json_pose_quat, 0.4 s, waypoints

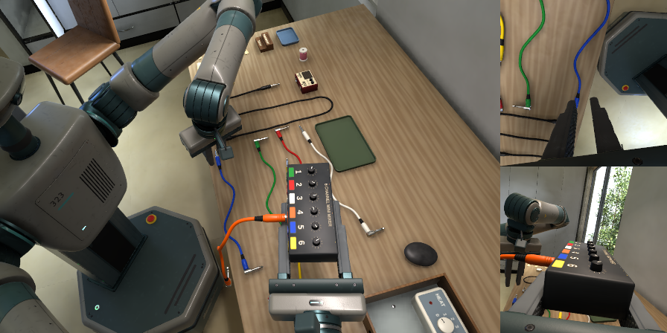R 696 38 1078, -34 94 0, 94 34 2, 70. L 400 199 911, -24 17 -96, -56 -83 0, 21. Camera 777 -232 1601, -33 50 -80, 91 38 -14
{"right": {"position": [0.696, 0.038, 1.078], "rotation": [0.576, -0.398, -0.583, -0.412], "gripper": 0.070}, "left": {"position": [0.400, 0.199, 0.911], "rotation": [0.045, -0.945, 0.290, 0.141], "gripper": 0.021}}

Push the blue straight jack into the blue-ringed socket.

{"right": {"position": [0.696, 0.038, 1.079], "rotation": [0.577, -0.397, -0.582, -0.412], "gripper": 0.060}, "left": {"position": [0.348, 0.255, 0.836], "rotation": [0.094, -0.886, 0.404, 0.207]}}
